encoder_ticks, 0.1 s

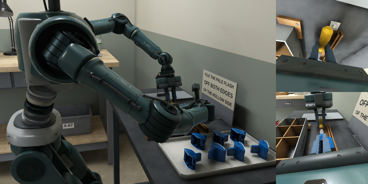R joints 52 36 -73 78 -37 43 -104, 512 -19 66, 8 96 -25, 98 -3 21, 7. L joints 101 30 -129 85 -56 41 123, 519 117 34, 5 -38 -92, 100 -2 6, 18. Torso joints 388. Base. Camera 42 -955 451, 27 92 -30, 96 -28 1
2645,2458,1221,2939,1627,2541,860,7,3195,2393,575,3020,1409,2510,3442,18,388,0,0,2048

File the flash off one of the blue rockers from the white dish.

2638,2453,1224,2929,1627,2544,851,0,3191,2388,571,3015,1407,2510,3444,0,388,0,0,2048
